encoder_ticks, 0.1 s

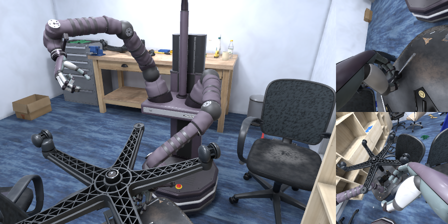R joints -21 34 -55 62 53 84 -7, 623 -269 1093, -24 72 -65, 94 1 -34, 62, tips 15 3 139, 24 81 140, 6 80 141, -9 32 70, -22 32 62. L joints 19 91 42 62 -43 40 -115, 700 17 523, 44 -12 -89, 55 82 16, 14, tips 14 -25 139, 23 -52 141, 6 -56 141, -9 -37 58, -23 -36 52. Torso joints 437. Camera 1365 404 1370, -86 -32 -41, -34 94 0
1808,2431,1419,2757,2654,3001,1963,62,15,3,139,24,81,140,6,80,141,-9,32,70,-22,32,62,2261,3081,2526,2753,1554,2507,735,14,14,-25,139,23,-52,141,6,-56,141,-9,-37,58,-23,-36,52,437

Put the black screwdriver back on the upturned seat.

1806,2430,1416,2748,2653,3008,1971,63,15,3,139,24,81,140,6,80,140,-9,33,69,-22,32,62,2263,3069,2523,2768,1557,2503,740,0,17,-57,128,20,-35,133,5,-39,132,-9,-37,58,-23,-36,52,420
